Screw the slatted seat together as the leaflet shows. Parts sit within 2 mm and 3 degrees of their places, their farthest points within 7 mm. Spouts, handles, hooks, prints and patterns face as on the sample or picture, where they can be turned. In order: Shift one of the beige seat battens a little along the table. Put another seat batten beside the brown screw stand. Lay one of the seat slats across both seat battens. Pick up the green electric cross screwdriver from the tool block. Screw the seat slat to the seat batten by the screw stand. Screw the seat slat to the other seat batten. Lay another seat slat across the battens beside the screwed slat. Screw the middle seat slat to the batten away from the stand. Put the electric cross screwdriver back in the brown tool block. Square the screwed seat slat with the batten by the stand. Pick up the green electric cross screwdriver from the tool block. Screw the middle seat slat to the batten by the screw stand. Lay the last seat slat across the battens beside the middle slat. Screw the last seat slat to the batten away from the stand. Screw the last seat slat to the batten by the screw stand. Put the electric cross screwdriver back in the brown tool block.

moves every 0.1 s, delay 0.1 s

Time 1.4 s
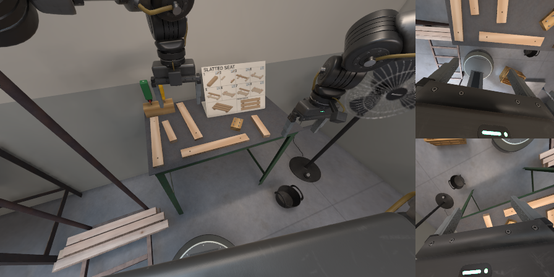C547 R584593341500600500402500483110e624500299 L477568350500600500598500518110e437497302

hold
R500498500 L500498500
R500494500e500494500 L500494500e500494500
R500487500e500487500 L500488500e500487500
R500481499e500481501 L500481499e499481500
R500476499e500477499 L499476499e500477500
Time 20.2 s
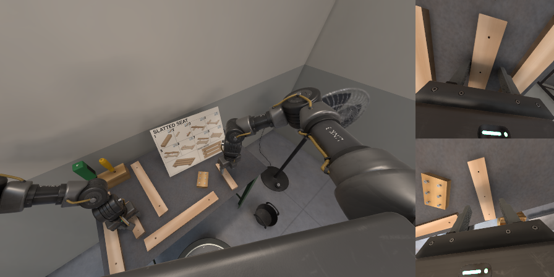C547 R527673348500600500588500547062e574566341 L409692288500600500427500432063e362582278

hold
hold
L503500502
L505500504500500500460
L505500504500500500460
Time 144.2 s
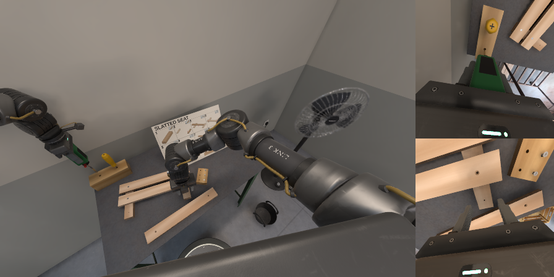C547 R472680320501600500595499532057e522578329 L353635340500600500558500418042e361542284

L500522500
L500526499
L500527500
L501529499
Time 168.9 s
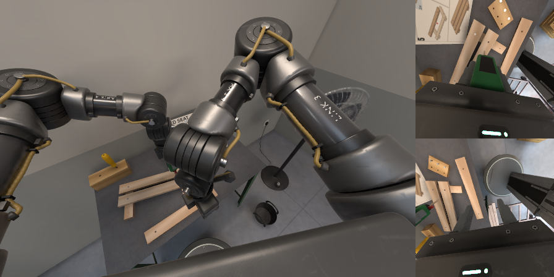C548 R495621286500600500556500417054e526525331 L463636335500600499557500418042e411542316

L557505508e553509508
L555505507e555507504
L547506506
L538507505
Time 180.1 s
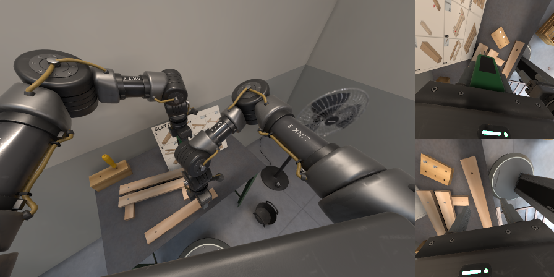C548 R491660305500600500556500417067e533560337 L473622358501600499557499418042e430533317

R497535516 L508472526e532487497
R498524512 L506479519e523490497
R499517508 L504487512
R499508504 L501494506
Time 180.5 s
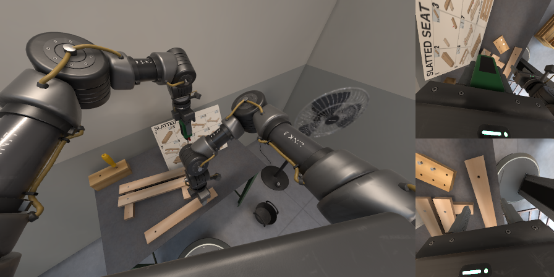C548 R490670310500600500556500417067e533567337 L476613366501600500557500418042e440528317

R499503501 L500497502
hold
hold
R500500500
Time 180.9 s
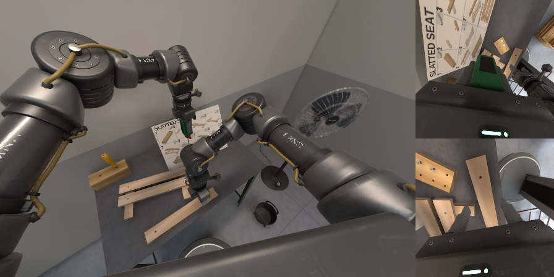C547 R490671311500600500556500417067e534568337 L476613367500600500557500418042e441528317

R500500500
hold
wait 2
L499500499
L499500499
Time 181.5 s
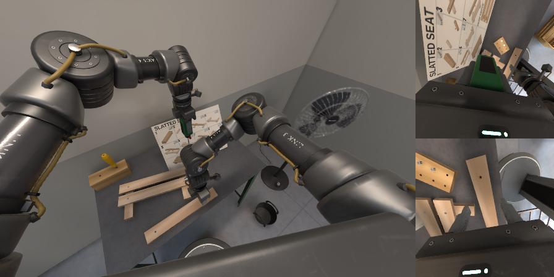C548 R490671311500600500556500417067e534568337 L476613367500600500557500418042e441528317

hold
hold
R499508499
R498517498
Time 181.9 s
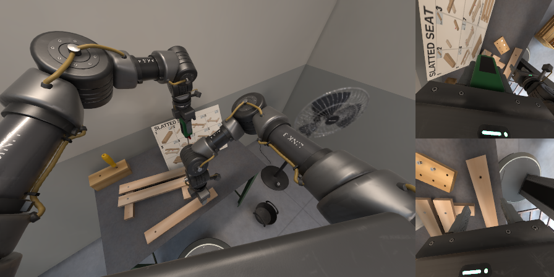C548 R490671311500600500556500417067e534568337 L475613367500600500557500418042e441528317

R498527497
R498533497500499500500
R498535498
R499533499
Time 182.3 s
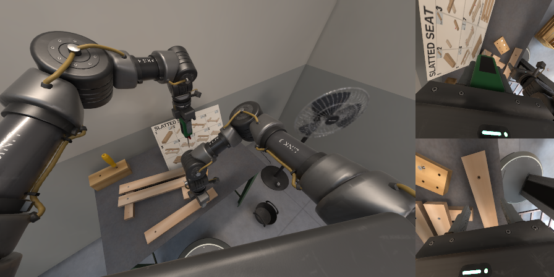C548 R489682310500600500556500417067e532578334 L475613367500600500557500418042e441528317

R499526499e504525493
R500518499e506522494 L500499499
R501510500
hold
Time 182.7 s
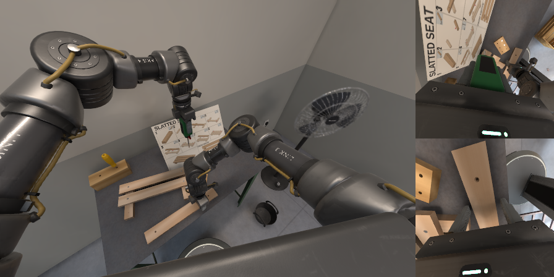C548 R489692310500600500556500417067e534586331 L475613367500600500557500418042e440528317

hold
hold
R500499500500500500460
R500499499500500500460
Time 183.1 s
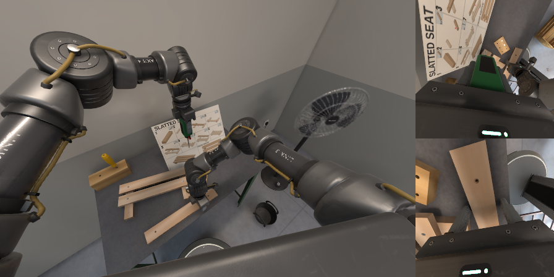C548 R489692310500600500556500417067e534587331 L475613367500600500557500418042e441529317

R500499499500500500460
R500500499500500500460
R500500500500500500490
R500500500500500500490
R500500500500500500490
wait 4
R500491500
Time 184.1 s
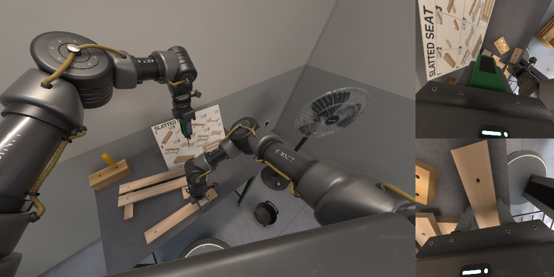C548 R489692310500600500556500417050e534587331 L475613367500600500557500418042e440529317

R499480500
R495467500500501500500
R489460501499503500500
R472464504499506500500
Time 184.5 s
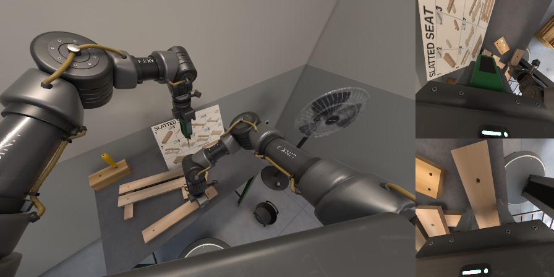C548 R488681310500600500555500416050e533579334 L475613367500600500557500418042e440529317

R456475507500510500500e468483492
R444486509500512501500e457491484
R443493509500512501500
R452504508500510501500
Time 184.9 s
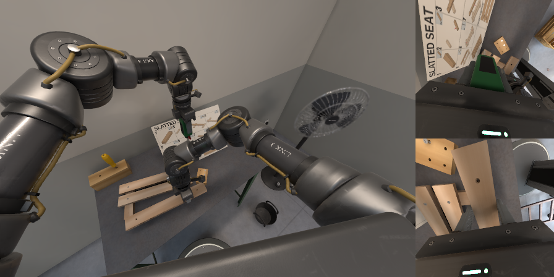C548 R471675313501600500544500410050e523575331 L475613367500600500557500418042e441529317

R465512506500507501500e476520479
R482517503
R494516501
R500511500
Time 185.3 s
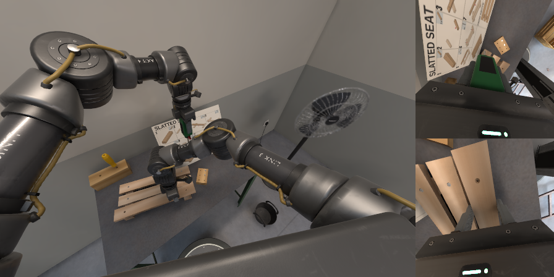C548 R459680316501600500536499407050e511582322 L475613367500600500557500418042e441529317

R500504500500501501500
R500500499500501501500
hold
hold
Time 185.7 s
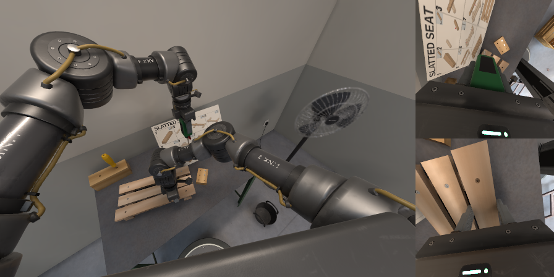C548 R459681315500600500535500406050e512583321 L476613367500600500557500418042e441529317

hold
R500506500500501501500
R499512500500502501500
R499513500e499517494
R499510500e501515495
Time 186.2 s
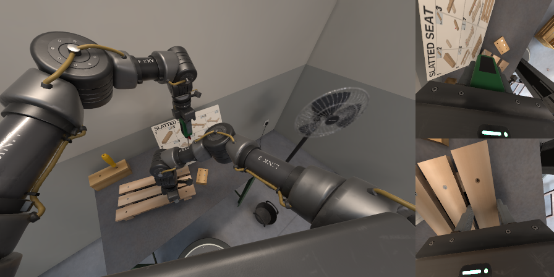C548 R459684316500600500534500406050e511586320 L475613367500600500557500418042e440529317

hold
hold
hold
hold
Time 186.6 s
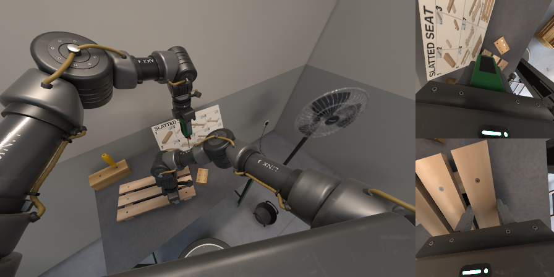C548 R459686316500600500534500406050e512588319 L475613367500600500557500418042e440529317

R501501500500500500510
R501501500500500500507
hold
hold
hold
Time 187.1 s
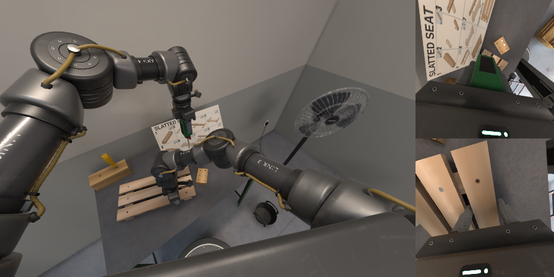C547 R459687316500600500534500406057e512588319 L475613367500600500557500418042e440529317

hold
R500491499
R502482499
R513476500
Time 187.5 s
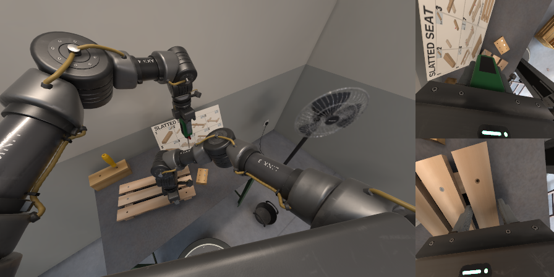C548 R459684316500600500534500406057e513586321 L475613367500600500557500418042e441529317

R528478500
R543484500
R553492499
R558498499
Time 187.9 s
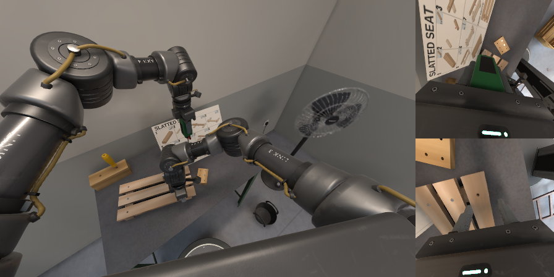C548 R474677316500600500534500406057e527584330 L475613367501600500557500418042e441529317

R558499499e550499518
R557499499e550497515
R557498499e551495513 L500499499
R558498500e553497509 L504504496
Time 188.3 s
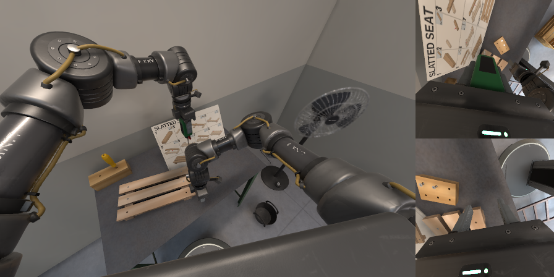C548 R497677316500600500534500406057e548583336 L475613367500600500557500418042e441529317

R558498500 L509510491
R558499499 L517520484
R558499499 L523528478
R557498499 L527534474
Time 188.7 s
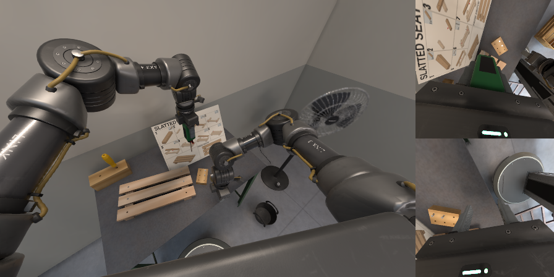C548 R519676316499600500534500406057e570582338 L481621361500600500557500418042e441533318

R556498500 L528535472
R551499500e550492491 L528535472
R545499499 L527533474
R532498499 L522529479
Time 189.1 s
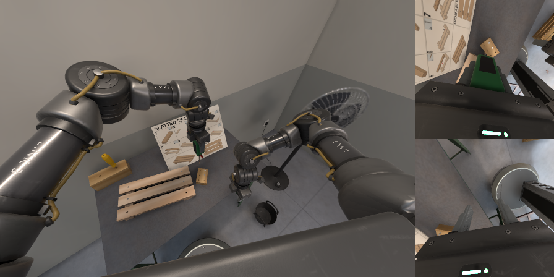C548 R540675316500600500534500406057e591579335 L492635351500600500557500418042e445543319

R521499499 L515524485
R510500500 L507518491
L502513496500500501500
L500507499
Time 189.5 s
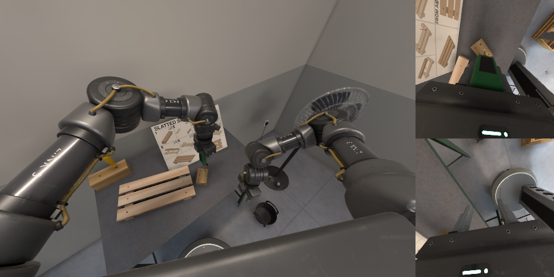C547 R545675316500600500534500406057e597578333 L496643347500600500557500418042e447548319

L500503500500500500500
hold
hold
hold
hold
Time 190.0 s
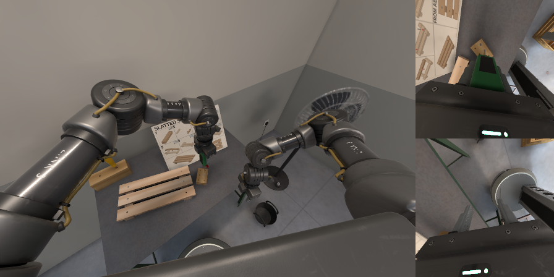C548 R546675316500600500534500406057e597578333 L497644347500600500557500418042e448550319

hold
hold
L500498499
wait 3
L499504499e501499500
L498509498
L499512498
